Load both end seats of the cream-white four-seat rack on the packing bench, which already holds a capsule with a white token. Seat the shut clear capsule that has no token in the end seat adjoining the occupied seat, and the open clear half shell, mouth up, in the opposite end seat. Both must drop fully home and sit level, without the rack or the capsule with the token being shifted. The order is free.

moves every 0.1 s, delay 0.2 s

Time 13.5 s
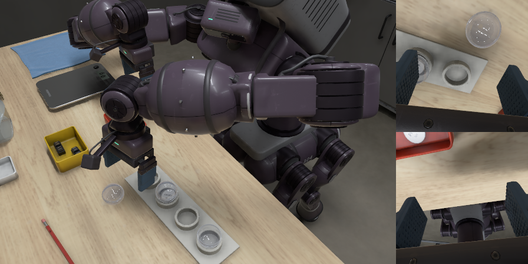C543 R458637441500600499443501582094e407631500 L461645363491599489423500564094e549587354

L497503503
hold
hold
L496503495500500500476
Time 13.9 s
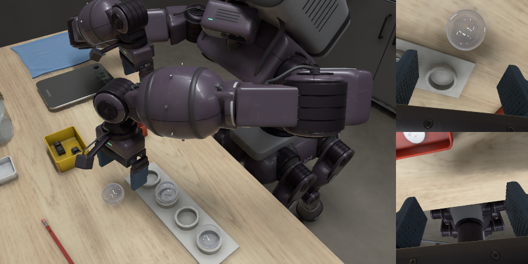C543 R458637441500600499443501582094e407631500 L457649366491599489423500564094e545590353

L493506491
L491509488501500499500
L492510489
L493510490
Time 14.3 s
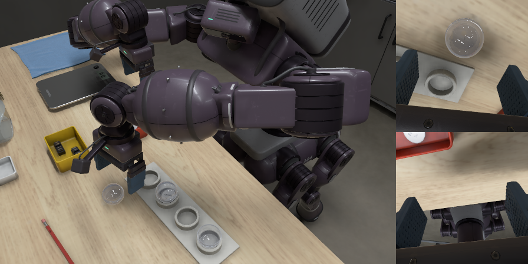C543 R458637441500600499443501582094e407631500 L456650364491599489423500564094e544591353

L493511492e494508498
L494513493e496511496
L496514495e496511496
L497513496e496509497
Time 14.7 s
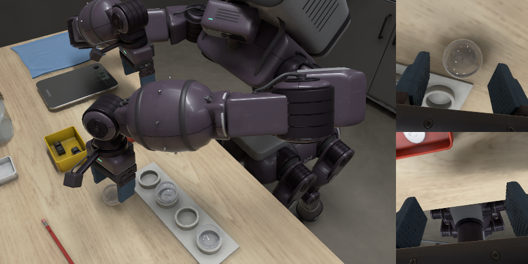C543 R458637441500600499443501582094e407631500 L453654360492599490423500564070e541593353

L498510498e499507497
L499506499
hold
hold
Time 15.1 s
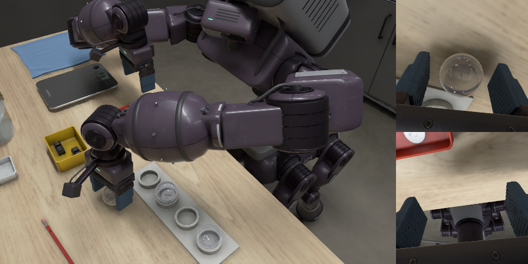C543 R458637441500600499443501582094e407631500 L452659358492599490423500564070e540597351

L500500500500500500475
hold
hold
hold
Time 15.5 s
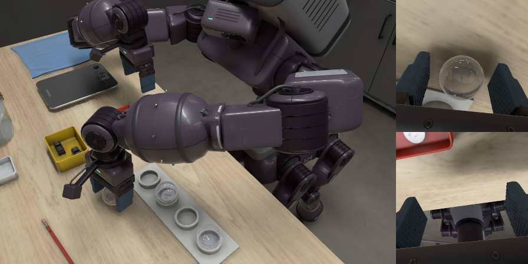C543 R458637441500600499443501582094e407631501 L452659358492599490423500564069e539598351

hold
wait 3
L501491501500498500500
L502482502500495500500
L502477503500489500500
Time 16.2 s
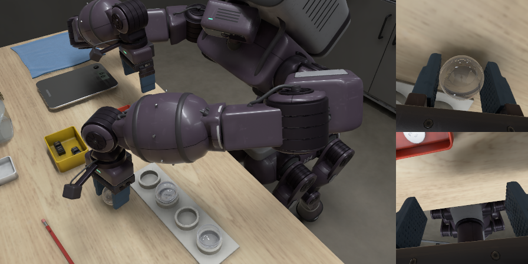C543 R458637441500600499443501582094e407631501 L452659358492599490423500564047e539598351

L504479503500483500500e501493503
L505480504500480500500e501495502
L507480504500479500500
L509481507500480500500
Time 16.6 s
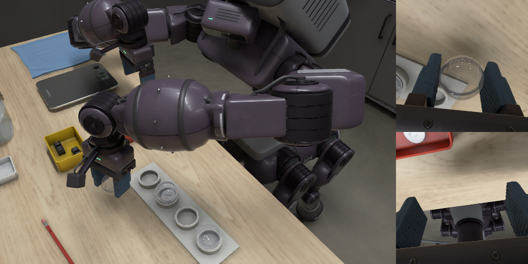C543 R458637441500600499443501582094e407631501 L453651359493599488413500549047e540594352

L511483508499480500500
L514488510499480500500
L516493510500480500500
L518498511500480500500
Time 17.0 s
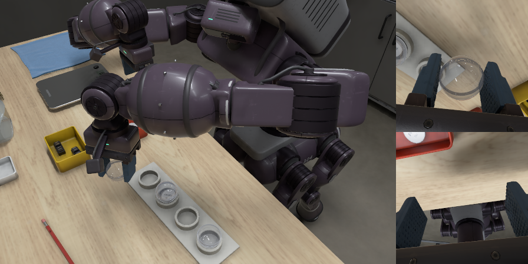C543 R458637441500600499443501582094e407631500 L457643362497599486402500522047e542591353

L518501511500480500500
L518504512500480500500e508500497
L518507511500480500500
L516511509500480500500
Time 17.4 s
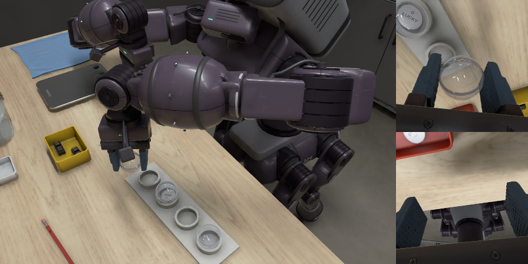C543 R458637441500600499443501582094e407631500 L464643367500599486400500494047e547589353

L513514508500481500500
L508517506500488499500
L505517504
L503511501
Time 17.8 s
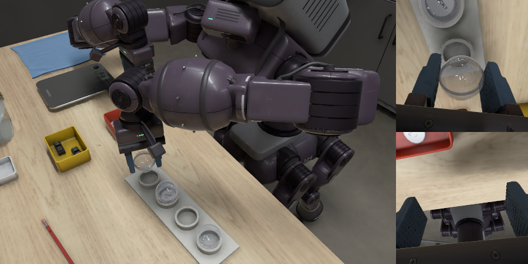C543 R458637441500600499443501582094e407631501 L470647371504599487406499467047e550589352

hold
L500500500
hold
L499501500
L499506500
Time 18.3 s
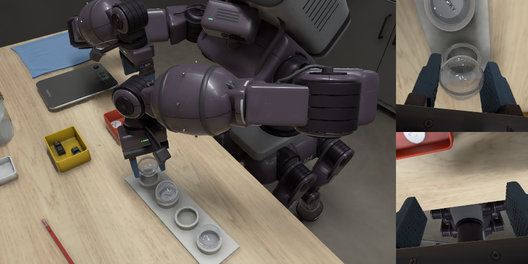C543 R458637441500600499443501582094e407631501 L471651371505599487406500466047e550590352

L499511500
L499513500
L499511500
L499508501
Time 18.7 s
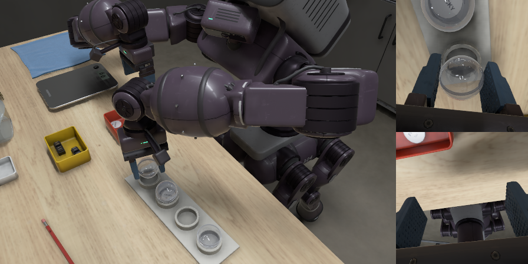C543 R458637441500600499443501582094e407631501 L471653371505599487406500466047e549590352

L500506500500499501515
hold
L500501500500500500500
hold
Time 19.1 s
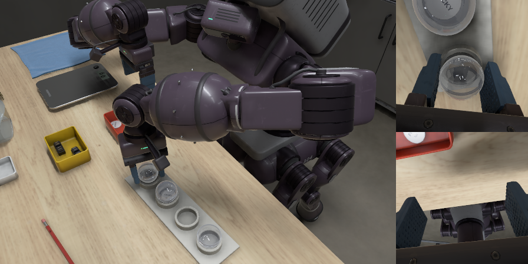C543 R458637441500600499443501582094e407631500 L470657371505599487406500466047e548591352

hold
hold
hold
hold
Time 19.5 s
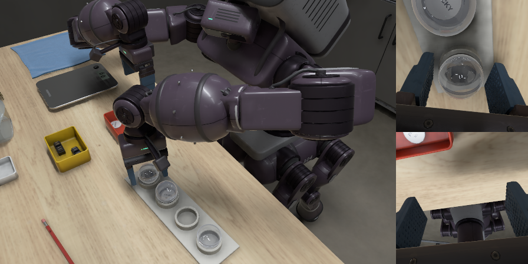C543 R458637441500600499443501582094e407631501 L470657371505599487406500466062e548591352

L500490500
L501480500500500500523
L501470500e506495501
L501467500
L503468499
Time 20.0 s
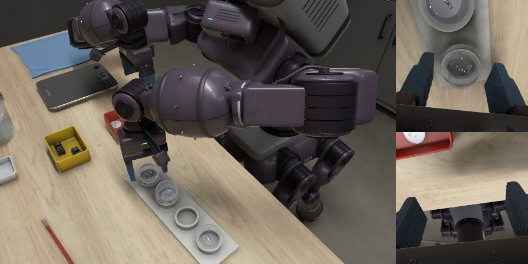C543 R458637441500600499443501582094e407631501 L470652371505599487406500466064e549590352

L506470500
L510473499
L514476498
L518480498
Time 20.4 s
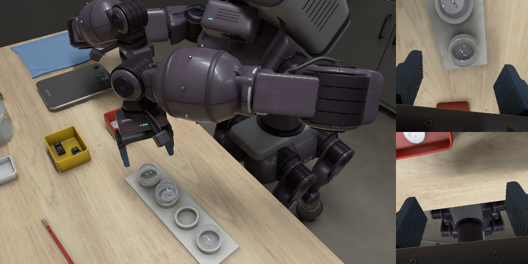C543 R458637441500600499443501582094e407631501 L472639371505599487406500466085e552587353

L522481498
L526481497
L528482497
L526485497
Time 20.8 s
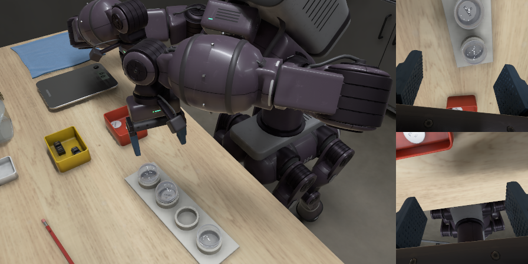C543 R458637441500600499443501582094e407631501 L480631371504599487406500466085e559586352

L521489498
L512494499
hold
hold
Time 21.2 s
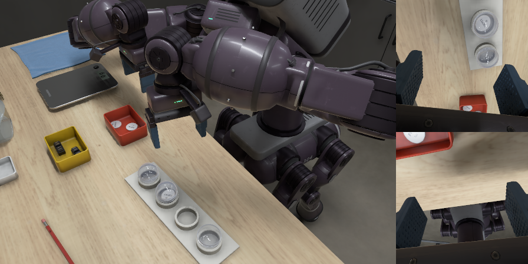C543 R458637441500600499443501582094e407631501 L489625370504599487406499466085e568588349

hold
hold
hold
hold
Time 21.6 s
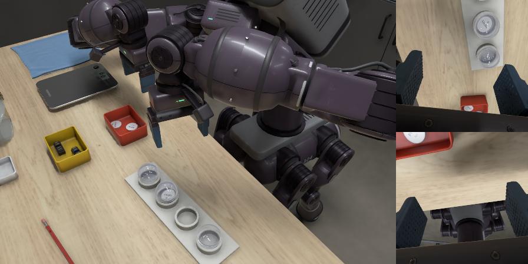C543 R458637441500600499443501582094e407631501 L490625370505599487406500466085e569588349

hold
hold
hold
hold
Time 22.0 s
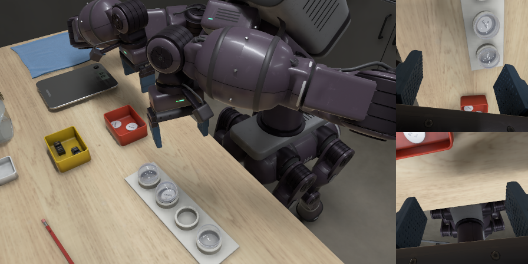C543 R458637441500600499443501582094e407631501 L490625370505599487406500466085e569588349

done
